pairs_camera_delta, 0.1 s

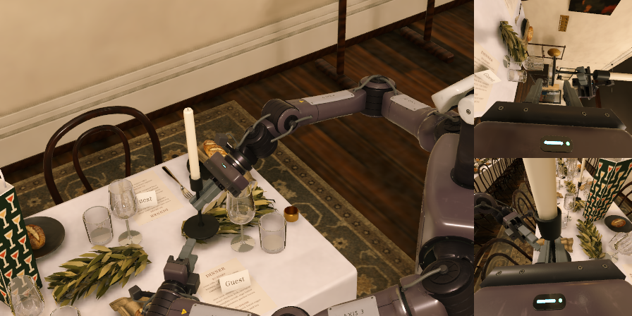R -94 105 1837, -71 70 -2, -52 -51 69, 8. L -106 218 1824, 26 -61 75, -5 -79 -62, 42. Camera 1540, -5 -78 -62

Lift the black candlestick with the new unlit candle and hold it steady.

R: position x=+0 y=-1 z=-1 rotation rx=+0.0 ry=-0.1 rz=+0.1 grip=-8 | L: position x=+3 y=-10 z=+12 grip=-13
